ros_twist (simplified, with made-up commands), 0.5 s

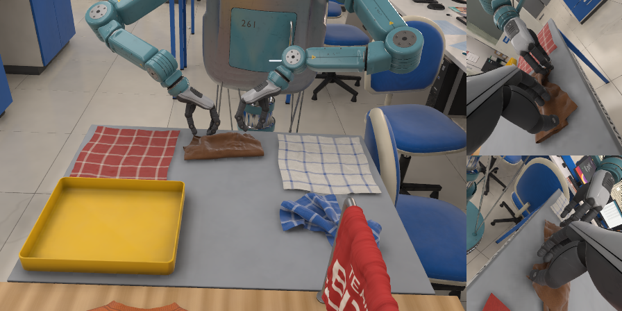R 373 -141 29, 14 6 -99, -13 99 4, 27, tips 15 26 124, 21 68 126, 4 68 126. L 355 3 54, 17 0 -99, -39 92 -7, 30, tips 15 -24 124, 21 -69 125, 4 -69 125. Base. Camera 1446 62 685, -82 -8 -56, -13 99 5

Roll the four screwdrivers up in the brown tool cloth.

right_twist: {linear: {x: 0.010, y: -0.007, z: -0.008}, angular: {x: -0.05, y: 0.15, z: 0.05}}
right_gripper: {position: 0.027}
right_thumb: {thumb_x: 0.000, thumb_y: 0.000, thumb_z: 0.000}
right_index: {index_x: 0.000, index_y: 0.000, index_z: 0.000}
right_middle: {middle_x: 0.000, middle_y: 0.000, middle_z: 0.000}
left_twist: {linear: {x: -0.009, y: -0.036, z: -0.050}, angular: {x: -0.03, y: 0.21, z: 0.12}}
left_gripper: {position: 0.030}
left_thumb: {thumb_x: 0.000, thumb_y: 0.000, thumb_z: 0.000}
left_index: {index_x: 0.000, index_y: 0.000, index_z: 0.000}
left_middle: {middle_x: 0.000, middle_y: 0.000, middle_z: 0.000}
cmd_vel: {linear: {x: 0.000, y: 0.000}, angular: {z: 0.000}}
